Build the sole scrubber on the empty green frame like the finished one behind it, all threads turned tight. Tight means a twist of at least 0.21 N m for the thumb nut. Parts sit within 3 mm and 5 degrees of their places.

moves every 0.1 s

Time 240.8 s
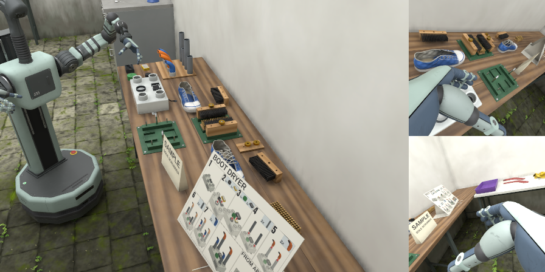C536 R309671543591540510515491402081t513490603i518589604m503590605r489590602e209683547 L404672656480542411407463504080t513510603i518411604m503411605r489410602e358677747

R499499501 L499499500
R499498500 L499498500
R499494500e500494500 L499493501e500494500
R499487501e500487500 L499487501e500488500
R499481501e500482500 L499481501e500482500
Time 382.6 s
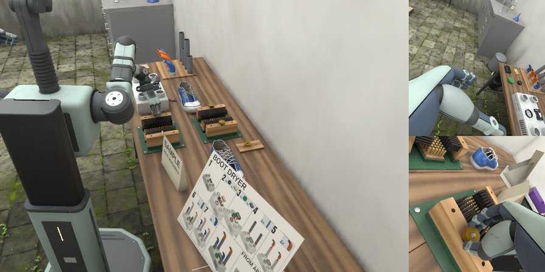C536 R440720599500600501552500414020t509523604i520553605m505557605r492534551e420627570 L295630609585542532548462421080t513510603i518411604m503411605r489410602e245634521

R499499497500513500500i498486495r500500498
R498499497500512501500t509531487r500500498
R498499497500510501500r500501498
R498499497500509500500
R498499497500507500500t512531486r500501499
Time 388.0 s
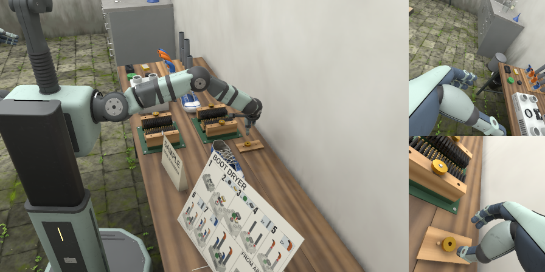C536 R547718557499600500515500599044t512511605i520568605m506567606r492534556e491634514 L295630609585542532548463421080t513510603i518411604m503411605r489410602e245634521

R507524496501494499500
R502513499501498499500
hold
hold
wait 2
R499499499
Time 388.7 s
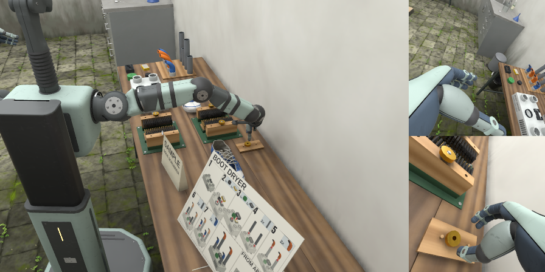C536 R549724556499600501512499599044t512511605i520568605m506567606r492534556e493643511 L295630609585542532548463421080t513510603i518411604m503411605r489410602e245634522

R499503499
R498510499
R498517499500499500500
R498520499
R498519499
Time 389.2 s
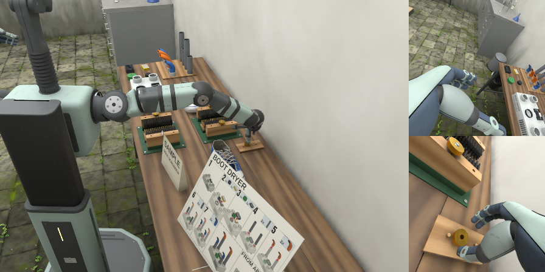C536 R548730556499600501511499599044t512511605i520568605m506567606r492534556e494647510 L295630609585542532548463421080t513510603i518411604m503411605r489410602e245634521

R499516499
R499511499
R499505499
hold
hold
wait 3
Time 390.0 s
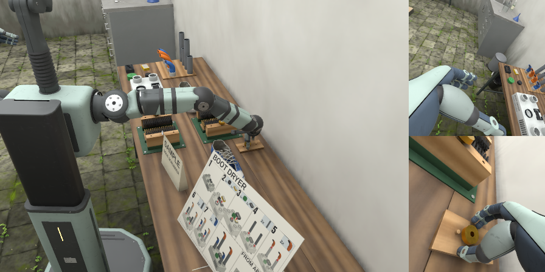C536 R548736556499600501511499599044t512511605i520568605m506567606r492534556e494651509 L295630609585542532548463421080t513510603i518411604m503411605r489410602e245634522

R498498500
R497498500
hold
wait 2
Rt500504500i500496500m500496500
Rt500506500i500495500m500494500
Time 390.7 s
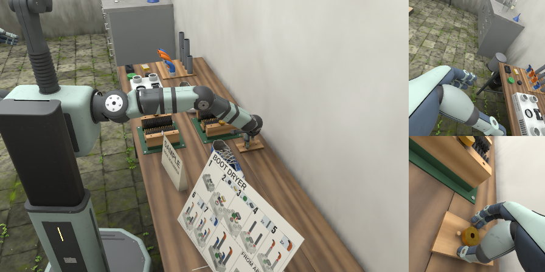C536 R547735557499600501511499599044t512511605i520568605m506567606r492534556e494650509 L295630609585542532548463421080t513510603i518411604m503411605r489410602e245634522

Ri500495500
Rt500505500i500495500m500494500
Rt500505500i500495500m500494500
Ri500496500m500494500
Rt500505500i500496500m500494500
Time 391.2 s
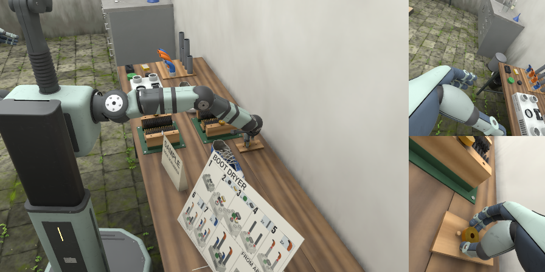C536 R547735557499600501511499599028t512519605i520560605m506558606r492534556e494650509 L295630609585542532548463421080t513510603i518411604m503411605r489410602e245634522

Rt501500500i500496500m500499499
Ri500496500
Ri500496500
Ri500495500
Rt500501500i500495500
